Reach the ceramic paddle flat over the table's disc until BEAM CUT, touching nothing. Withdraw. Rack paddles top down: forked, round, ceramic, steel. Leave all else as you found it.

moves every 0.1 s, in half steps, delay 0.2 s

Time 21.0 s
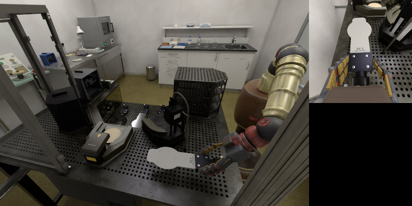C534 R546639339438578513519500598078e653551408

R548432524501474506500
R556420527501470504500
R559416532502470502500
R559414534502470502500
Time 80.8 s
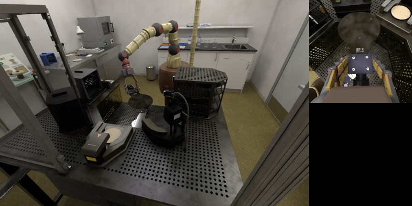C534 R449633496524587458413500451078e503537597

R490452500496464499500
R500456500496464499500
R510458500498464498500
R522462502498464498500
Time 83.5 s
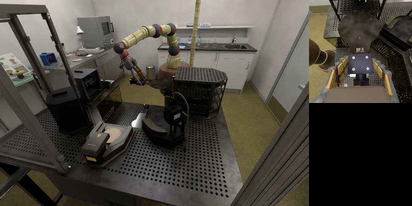C534 R470613495549586488475501403078e502537585

R568494487498500498500
R581492483
R594494480
R598492478
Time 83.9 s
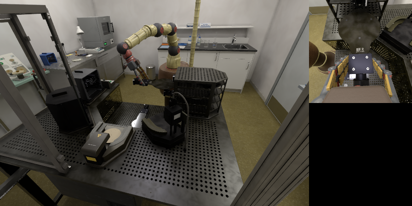C534 R478614493550586487475500403078e506535586

R598494478
R596492480
R596492480
R594492480
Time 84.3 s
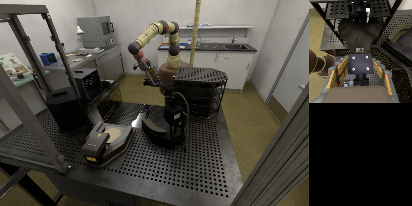C534 R499614488549586487475500403078e517531586

R587494482
R576492486
R562492488
R549494491
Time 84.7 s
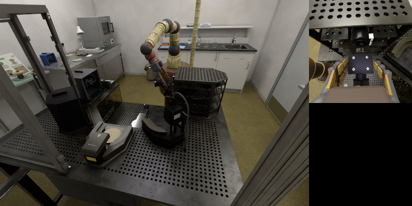C534 R519614483549586487475500403078e525528586

R532502494
R518508500
R508504502
hold
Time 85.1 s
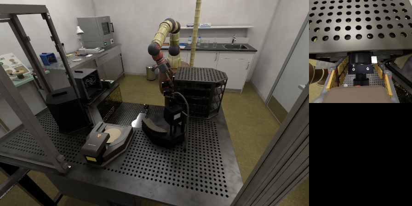C534 R530615480549586487475500403078e530528585

R499494504
hold
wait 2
R497494504
R497496504
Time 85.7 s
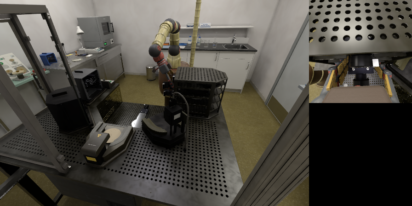C534 R531616479550586487475500403078e530528585

hold
hold
hold
hold
hold
R499492504
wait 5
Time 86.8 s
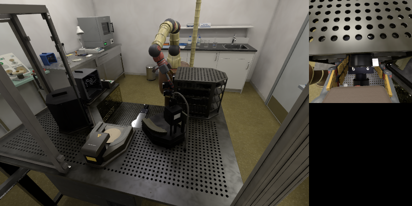C534 R531616479550586487475500403078e530528585

hold
hold
R499496504500500500526
hold
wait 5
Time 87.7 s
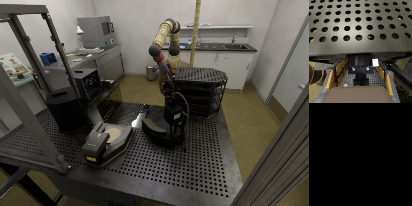C534 R531616479550586487475500403087e530528585

hold
R495498505
R474498509
R449500512
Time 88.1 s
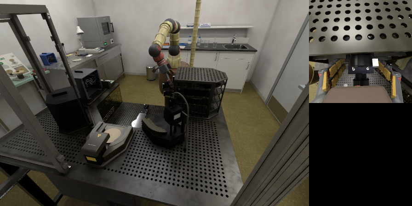C534 R531616479550586487475500403104e530528585

R426500516
R415500518
R411498519
R417500518
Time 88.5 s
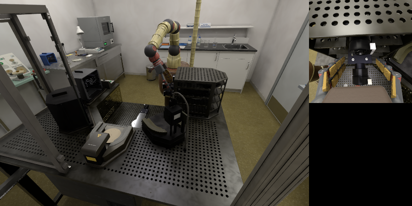C534 R524617481550586487475500403104e526529584

R433498507
R454500495
R471500470
R484504454
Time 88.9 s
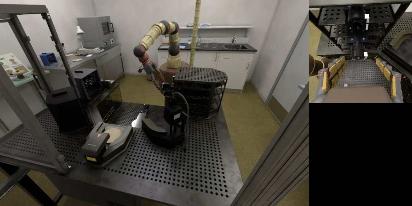C534 R504618484551585487475500403104e518532583

R495502452
R505500462
R525496478
R539494489
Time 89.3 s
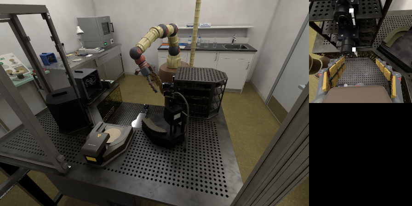C534 R500619475550586488475501403104e514538575

R546494495
R548496493
R547498491
R545498490
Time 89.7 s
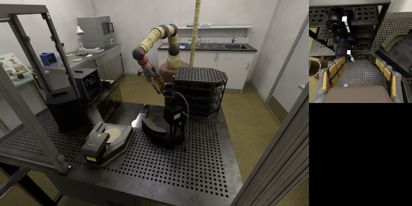C534 R506619471550586488476500403104e517538573

R542498492
R536496495
R523496498
Re501516494
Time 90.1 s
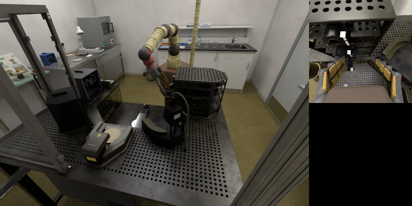C534 R516619468550586488476501403104e521537573

hold
hold
hold
hold
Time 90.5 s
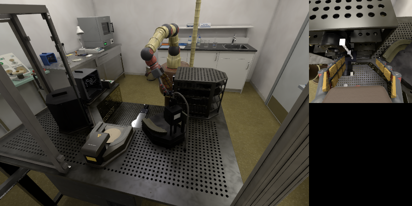C534 R519619468550586488476500403104e522537573

hold
R478500510
R454504516
R433504522
R424506524
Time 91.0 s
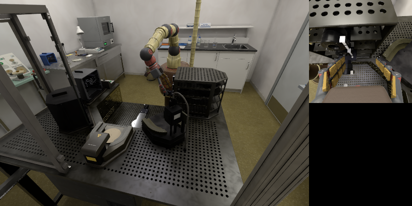C534 R516619469550586488475500403104e522537573

R433514522
R452524517
R477542512
R493552505
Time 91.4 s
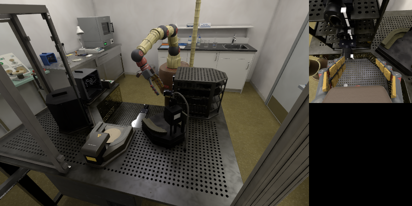C534 R502622473550585487475500403104e515539573

R508548502
R516534499
R529516498
R538502495
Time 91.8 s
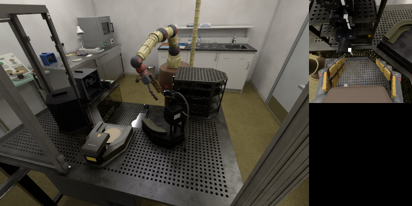C534 R501633473550585488475501403104e513544572

R542494494
R544496492
R544498492
R544498492
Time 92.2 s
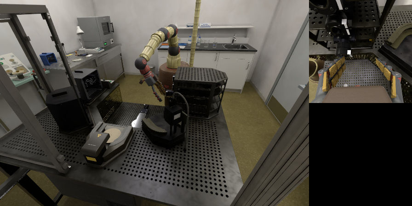C534 R508634471550586488475500403104e516543572

R540498494
R534496494
R523496498
Re502524492
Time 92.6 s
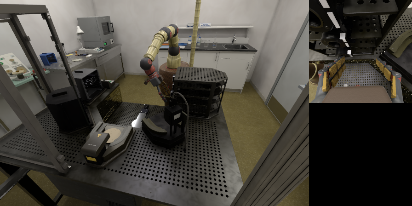C534 R517635469550586488476500403104e520542571

hold
hold
hold
hold
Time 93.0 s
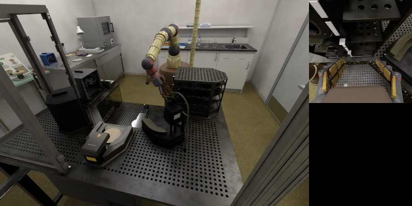C534 R519634468550586488476500403104e522543571

hold
R478490508
R454484516
R434478526500504500500
R434478536500506502500
R453480544501512504500
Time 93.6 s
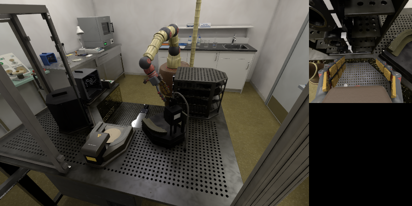C534 R513633470550586487475500403104e520543572

R480488551501520504500
R505496558503526507500
R520502567504532509500
R523506570504536509500
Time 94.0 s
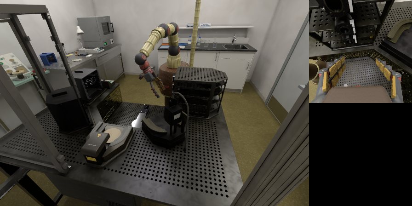C534 R505630479546587482464500407104e518537579

R521510569505536507500
R516514564505536505500
R515516560505536505500
R513520558506538503500
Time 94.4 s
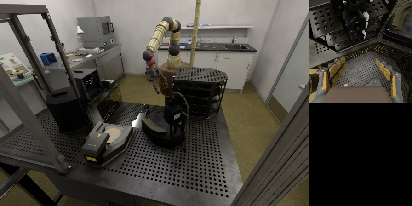C534 R510633494535590473440499420104e526526596

R512522555506538503500
R508524551506536503500
R505526546504536503500
R502530543504536501500
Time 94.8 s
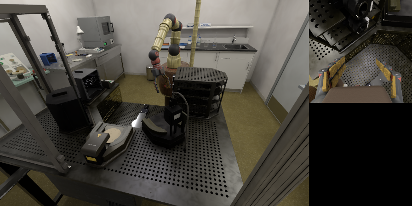C534 R512638505524592468420500440104e533521608

R501534539502538500500
R497536534502538500500
R496538532502538500500
R491542527500538500500
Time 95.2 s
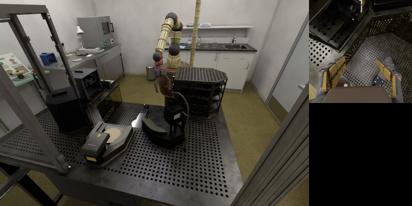C534 R513644513515592465408500461104e537519615

R489546524498536500500
R486548520498536500500
R485550515498538500500
R482554511496538501500
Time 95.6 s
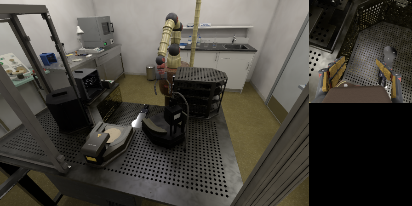C534 R511655518503592461400500492104e539519616

R480554508496538501500
R475552505494536501500
R468550506493532503500e487526463
R453544519491530504500
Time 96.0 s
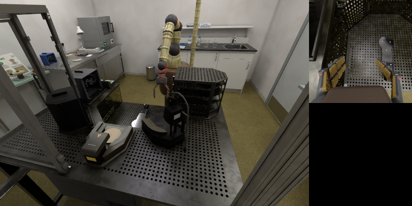C534 R507667520492591460402500521104e537522610

R443532530487526506500
R450516529489516504500
R467506522493508503500
R475502515495506503500
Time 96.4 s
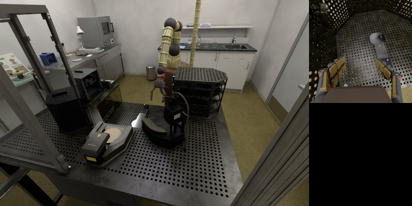C534 R498677524481588457409500541104e535528608

R477504516495506503500
R475504515495506503500
R477502516495504503500e494506501
R479500516495504503500
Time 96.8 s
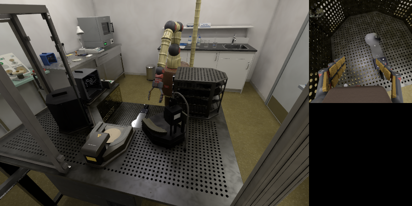C534 R492678527478586454411500545104e536534615

R477502514496504501500
R468508520493508503500
R461510525493508503500
R460514527495502503500
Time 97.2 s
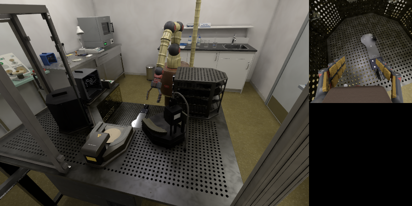C534 R488679529474584453412500548104e535535615

R461520521497494504500
R452530525498486502500
R439536529498480502500
R443534530498482502500
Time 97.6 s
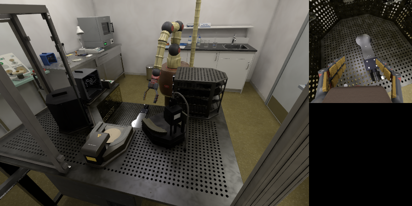C534 R481683533472582450412500548104e529536613

R456530526497486504500
R472534519497490504500
R484546511498494502500
R493552505
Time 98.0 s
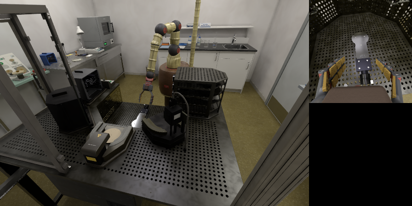C534 R469691539479581446407500536104e514538607

R498546502
R501526504
hold
R500494502
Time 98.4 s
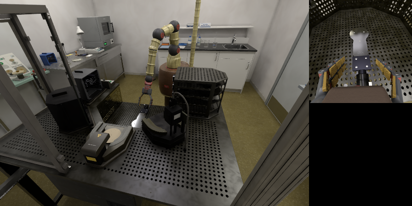C534 R467703540480581444406500534104e508548605

hold
hold
hold
R502496500
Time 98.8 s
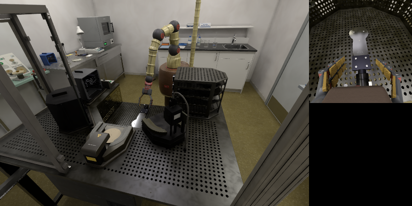C534 R467703540480580444406500534104e508549605

R502496498
hold
hold
hold
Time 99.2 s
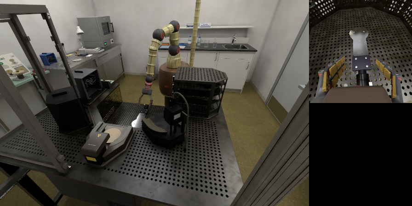C534 R467702540480580444406500534104e508549604

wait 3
R497500506500496500500
R495506505500492500500
R492520498
R492530488500498500500
R495538483
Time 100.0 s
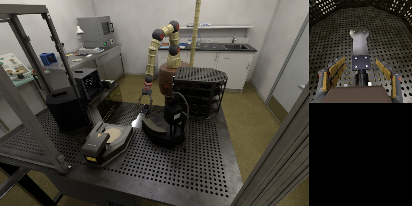C534 R467703540481581444405500531104e506549604

R494536478
R495534483
R497526485
R499514494
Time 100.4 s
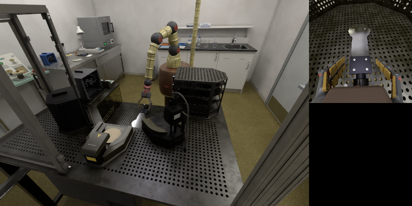C534 R465712537482581444405500530104e503557600

hold
hold
hold
hold
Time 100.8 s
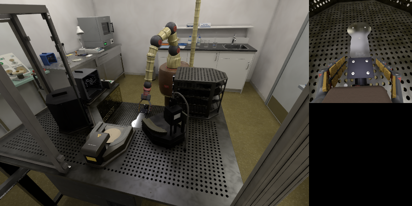C534 R464716534482581444405500530104e502561598

hold
R502498500500500500460
R502496500500500500460
R500496502500500500460
R500496502
hold
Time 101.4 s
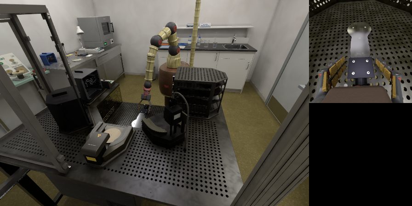C534 R464716534482581444405500530104e502561598

hold
R502496500500500500460
R502496502500500500465
R500498502
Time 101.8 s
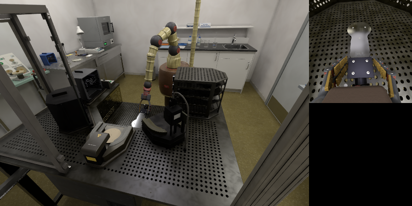C534 R464716534482581444405500530086e502561598

hold
hold
hold
R500494500502500502500
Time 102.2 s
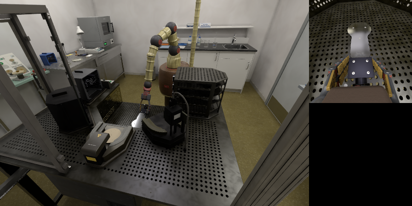C534 R464715534482581444405500530078e502561598

R501488496507500503500
R502478492511502504500
R502472490511502504500
R502468488511500504500
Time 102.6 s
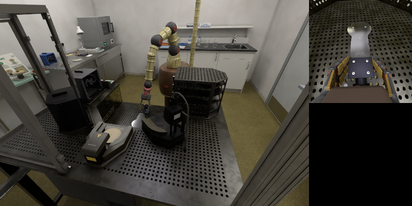C534 R465715534481582447405498530078e503560598

R502470490511500506500
R502470490509500506500
R503466493509500506500
R503466493509500504500
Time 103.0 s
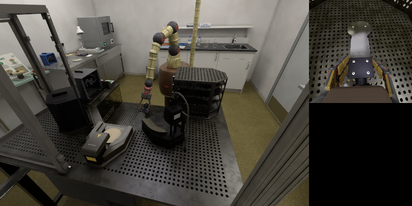C534 R465710532478587455405492531078e508555597

R502468492507500503500
R502472492508500502500
R500470492508500500500
R499470494509500498500
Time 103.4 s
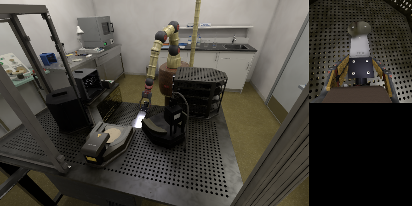C534 R466705530476590463406487530078e513552597

R497472495507502495500
R495472495507502495500
R495470495507500493500
R495470495507500493500
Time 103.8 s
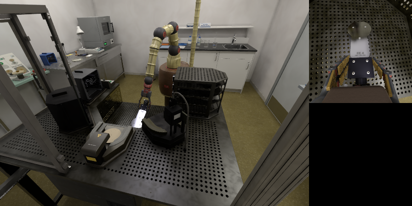C534 R465701528478593471405487530078e510544590

R495474495505502495500
R496480497505502495500
R496480499505502497500
R494478497505502497500
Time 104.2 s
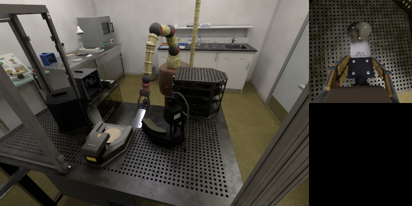C534 R464697527482596476405490530078e502534578

R495478495505500495500
R501480496505500493500
R499480494503500493500
R496474491506500491500
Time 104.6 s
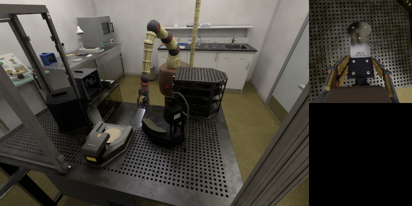C534 R463694526485597482405491530078e498529572

R492472490507500493500
R490472488507500493500
R490474488507500495500
R489470486509500494500
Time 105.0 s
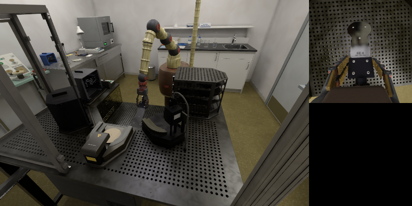C534 R463690524492599489405496530078e497528572

R488462479514502491500
R484454468522502490500
R482448456529502489500
R482444448531500490500
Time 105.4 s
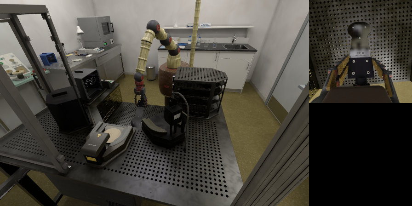C534 R460685520500600500405500530078e497529571

R482442444532500492500
R485440450528500493500
R489436461522500494500
R490436476513500496500
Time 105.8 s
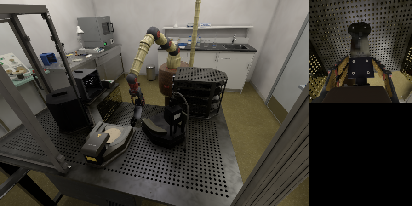C534 R456674509508596525405500530078e497540563

R494442489506500499500
R498456498
R500476500
hold
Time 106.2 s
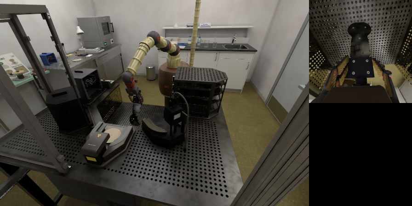C534 R455663504511593534405500530078e497547559

hold
hold
hold
R501490504
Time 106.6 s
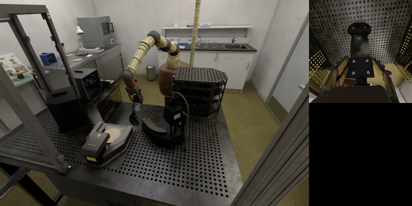C534 R455662503511593534405500530078e497546559

R501488506
R499490506
hold
hold
